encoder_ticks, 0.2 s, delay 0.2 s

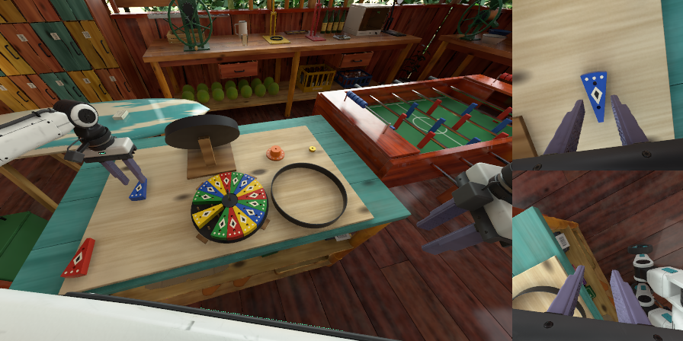R joints 99 84 -94 129 -86 93 150, 329 -349 183, 0 0 -100, -96 27 0, 45. L joints 66 68 -72 79 83 -84 26, 470 489 77, -1 0 -100, -27 96 0, 45. Torso joints 392. Base. Head 7 49. Camera 148 9 558, 65 8 -75, 12 -99 0
3174,3002,979,3511,1069,3107,3758,45,2802,2824,1227,2948,2987,1087,2342,45,392,0,0,2048,2126,2603

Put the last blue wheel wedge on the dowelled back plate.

3174,3001,979,3511,1069,3107,3758,45,2787,2817,1224,2939,2981,1107,2341,45,392,0,0,2048,2126,2603
